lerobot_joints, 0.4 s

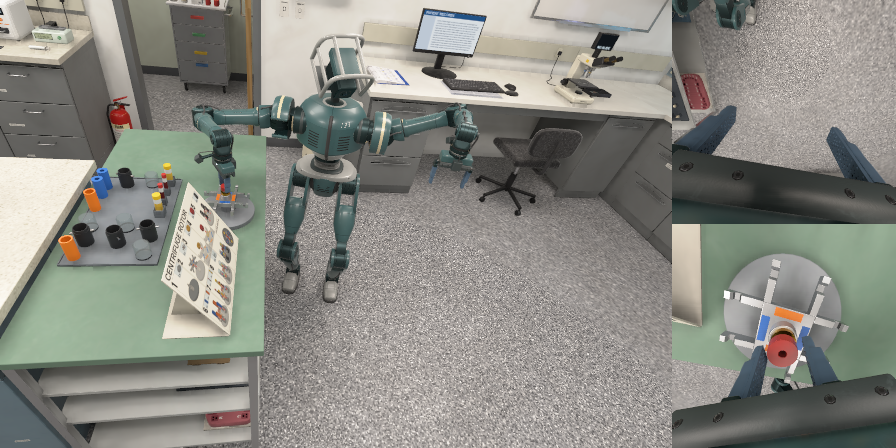R joints 76 76 -65 114 -88 102 87, 385 -367 136, -1 0 -100, -77 -64 1, 44. L joints 11 115 4 100 117 -101 11, 335 473 285, 0 0 -100, 0 100 0, 110. Torso joints 380. Base. Camera 1546 64 1034, -76 1 -65, -9 99 13
{"right_j1.pos": 76.5, "right_j2.pos": 76.4, "right_j3.pos": -65.2, "right_j4.pos": 113.7, "right_j5.pos": -88.1, "right_j6.pos": 102.3, "right_j7.pos": 87.1, "right_grip.pos": 40, "left_j1.pos": 11.3, "left_j2.pos": 114.9, "left_j3.pos": 4.0, "left_j4.pos": 99.6, "left_j5.pos": 117.3, "left_j6.pos": -100.6, "left_j7.pos": 10.7, "left_grip.pos": 100, "t1.pos": 379.7, "forward.pos": 0.0, "left.pos": 0.0, "turn_left.pos": 0.0}

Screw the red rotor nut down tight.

{"right_j1.pos": 77.4, "right_j2.pos": 76.7, "right_j3.pos": -66.3, "right_j4.pos": 113.8, "right_j5.pos": -88.0, "right_j6.pos": 101.9, "right_j7.pos": 36.4, "right_grip.pos": 40, "left_j1.pos": 11.3, "left_j2.pos": 114.9, "left_j3.pos": 4.0, "left_j4.pos": 99.6, "left_j5.pos": 117.2, "left_j6.pos": -100.6, "left_j7.pos": 10.7, "left_grip.pos": 100, "t1.pos": 380.0, "forward.pos": 0.1, "left.pos": 0.0, "turn_left.pos": 0.0}
